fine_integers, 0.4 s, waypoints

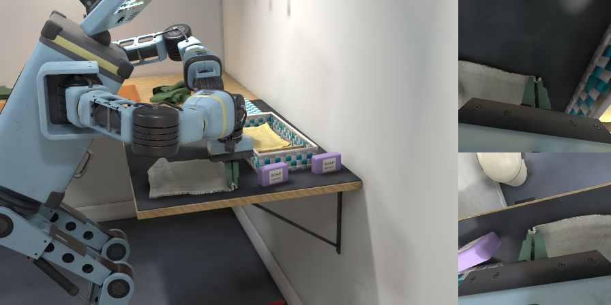R 444 -321 15, 1 0 -100, -100 -1 -1, 4. L 440 -103 16, 1 0 -100, 100 0 1, 4. Base. Camera 134 -1670 590, 21 92 -33, 97 -23 -4
44380,-32103,1533,-22229,22075,-140,352,44049,-10342,1574,22211,22204,100,412,0,0,0

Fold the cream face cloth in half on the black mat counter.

43767,-32092,2152,-22179,22220,-36,0,43578,-10239,2299,22201,22192,5,549,-86,-7,-1
